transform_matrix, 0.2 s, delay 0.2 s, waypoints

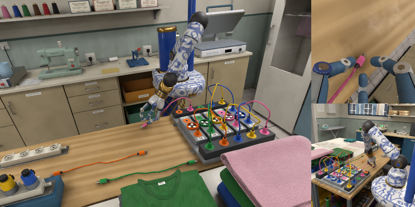R 405 -318 54, 0 -56 -83, -86 -42 29, 32, tips 0 -24 147, 21 12 146, -21 12 146. Base. Camera 1238 -462 612, -85 20 -48, 27 96 -7
matrix: 0.511 -0.860 0.004 0.405 -0.708 -0.424 -0.565 -0.318 0.487 0.285 -0.825 0.054; gripper: 0.032; thumb: 0.000 -0.024 0.147; index: 0.021 0.012 0.146; middle: -0.021 0.012 0.146
base: 0.000 0.000 0.000

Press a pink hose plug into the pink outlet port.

matrix: 0.509 -0.861 0.010 0.402 -0.698 -0.419 -0.580 -0.325 0.504 0.288 -0.814 0.035; thumb: 0.000 -0.024 0.146
